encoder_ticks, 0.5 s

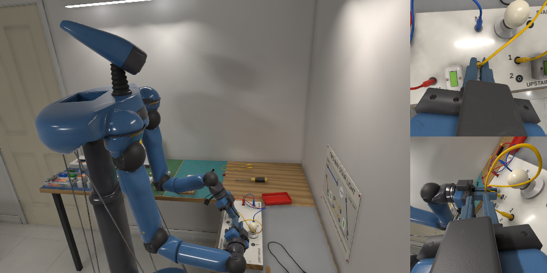R joints 23 3 90 89 -102 -37, 467 -141 132, 19 98 -3, 63 -14 -77, 19. L joints -32 -1 114 -3 -80 3, 476 -21 64, 49 -25 -83, -47 -88 -1, 10. Torso joints 676. Base. Camera 332 -1032 888, 2 93 -36, 100 -4 -6
2306,2081,3073,3060,888,1624,19,1682,2041,3348,2016,1134,2087,10,676,0,0,2048

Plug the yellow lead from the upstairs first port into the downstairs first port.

2305,2083,3071,3060,889,1625,19,1682,2042,3325,2016,1142,2088,0,675,0,0,2048
